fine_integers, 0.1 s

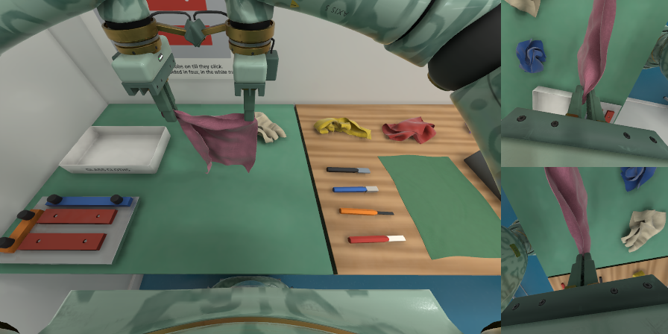R 465 2 1066, -1 1 -100, 100 1 -1, 2. L 466 168 1066, -1 0 -100, -100 0 1, 10. Base. Head 0 55. Camera 168 0 1291, 57 0 -82, 0 -100 0
46460,238,106586,-22028,-22181,-75,222,46592,16838,106582,22130,-22179,-96,979,0,0,0,-14,9596

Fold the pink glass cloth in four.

46458,238,106588,-22024,-22185,-74,454,46592,16840,106584,22130,-22177,-97,715,1,6,0,-38,9613
